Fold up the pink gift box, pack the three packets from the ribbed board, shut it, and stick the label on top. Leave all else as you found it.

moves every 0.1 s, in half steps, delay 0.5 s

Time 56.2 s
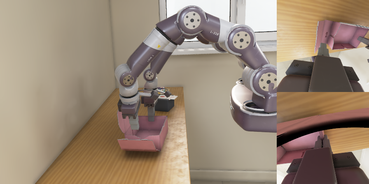C515 R509625583500600500524500597008e556515579 L490602504508594533521466592000e540504483

L490558446521488522513
L495562469526488519500
L501562498528492513509
L504556515527494507500
L508546523522494504516
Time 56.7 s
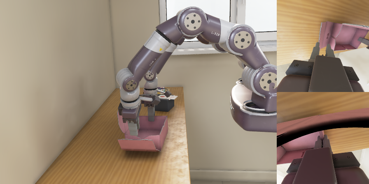C515 R509625583499600500524500597008e556515579 L489606501503593538521463590028e539505480

L510518534517494504500
L513492547514496505506
L514486552514498500500
L516496553518500496500
L513504554521500495500
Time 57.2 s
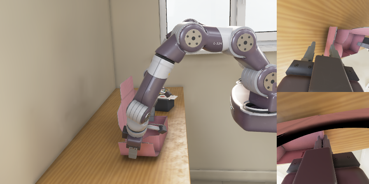C515 R509625583499600500524500597008e556515579 L488622495488581557520446582050e535518469

L513506554520500497495
L513504551516500499500
L514500549511500498492
L513490547
R503500495 L517486549498500499500
